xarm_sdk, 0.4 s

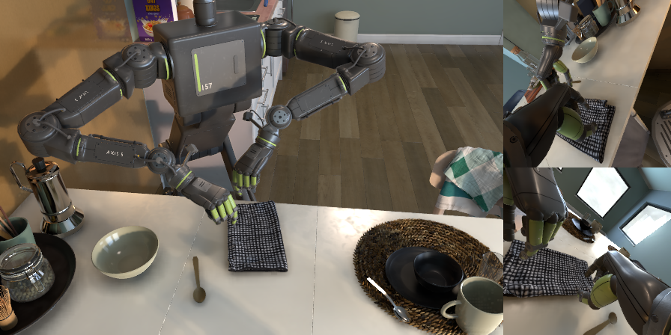R 429 -153 90, 23 18 -96, 74 61 29, 17, tips 15 24 124, 15 69 125, 6 44 74, -10 40 66, -21 39 60. L 331 -44 85, 3 -7 -100, -30 95 -8, 17, tips 15 -25 124, 15 -69 125, 6 -43 74, -10 -41 66, -22 -39 59. Camera 1182 -426 814, -74 35 -58, 45 89 -4
right.set_servo_cartesian([428.7, -153.1, 89.5, 163.2, 0.6, 129.5])
right.set_gripper_position(154)
right.move_thumb(14.7, 24.1, 124.1)
right.move_index(15.0, 69.4, 125.0)
right.move_middle(6.4, 43.6, 74.4)
right.move_ring(-9.8, 40.2, 66.0)
right.move_little(-21.3, 39.1, 59.6)
left.set_servo_cartesian([331.1, -43.9, 84.7, -175.7, 0.1, -162.3])
left.set_gripper_position(148)
left.move_thumb(15.0, -24.5, 124.2)
left.move_index(15.1, -69.1, 125.1)
left.move_middle(6.1, -43.4, 74.4)
left.move_ring(-9.9, -40.5, 66.0)
left.move_little(-21.6, -38.6, 59.3)

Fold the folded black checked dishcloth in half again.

right.set_servo_cartesian([370.5, -121.3, 85.8, 163.9, 0.2, 112.9])
right.set_gripper_position(155)
right.move_thumb(14.4, 24.4, 124.3)
right.move_index(14.8, 69.7, 125.0)
right.move_middle(6.3, 43.6, 74.6)
right.move_ring(-9.8, 40.3, 66.0)
right.move_little(-21.1, 39.5, 59.7)
left.set_servo_cartesian([343.4, -10.3, 79.9, -172.3, 0.4, -150.7])
left.set_gripper_position(152)
left.move_thumb(15.0, -24.0, 124.0)
left.move_index(15.4, -69.1, 125.1)
left.move_middle(6.0, -43.4, 74.5)
left.move_ring(-9.9, -40.8, 66.2)
left.move_little(-21.4, -38.6, 59.4)
